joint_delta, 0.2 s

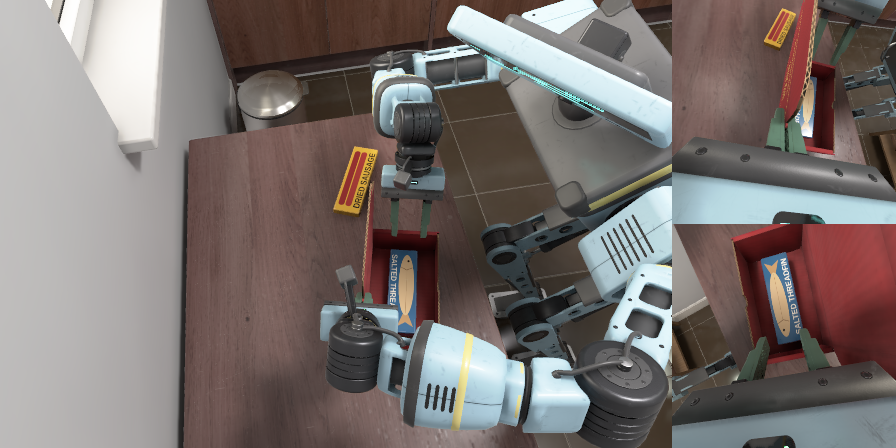R joints 117 14 -63 110 -101 88 15, 466 69 113, 13 47 -87, 97 -25 0, 44. L joints -23 134 58 76 -22 80 -86, 580 227 166, -17 -70 -69, -97 24 -1, 2. Torso joints 225. Base. Camera 631 621 974, -3 -56 -82, -99 14 -6

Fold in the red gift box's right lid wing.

R468597550591529485489500 L500499500501500498500498
